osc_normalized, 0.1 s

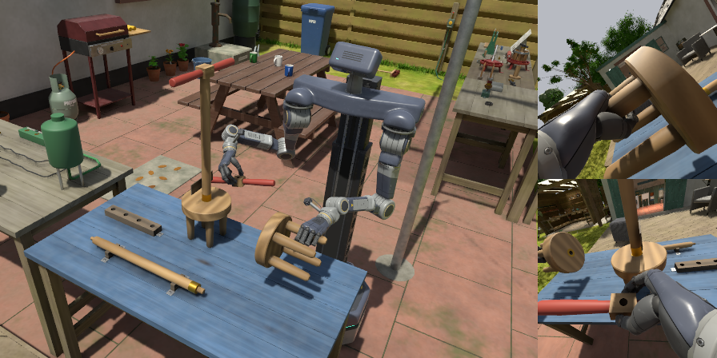R 287 -378 915, 18 72 -67, 97 -24 0, 37, tips 15 19 124, 24 68 126, 6 73 125, -10 43 56, -22 42 51. L 562 34 907, 64 -16 -75, -75 10 -65, 0, tips 35 -63 103, 20 -36 70, 5 -35 69, -9 -31 63, -21 -31 61. Base. Camera 1607 397 1827, -78 -37 -51, -46 89 7

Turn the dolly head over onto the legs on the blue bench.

[0.000, 0.000, 0.000, 0.000, 0.000, 0.000, 0.53, 0.000, 0.000, 0.000, 0.000, 0.000, 0.000, 0.000, 0.000, 0.000, 0.000, 0.000, 0.000, 0.000, 0.000, 0.000, -0.050, 0.000, -0.006, -0.141, 0.009, -0.006, 1.00, 0.000, 0.000, 0.000, 0.000, 0.000, 0.000, 0.000, 0.000, 0.000, 0.000, 0.000, 0.000, 0.000, 0.000, 0.000, 0.000, 0.000, 0.000]
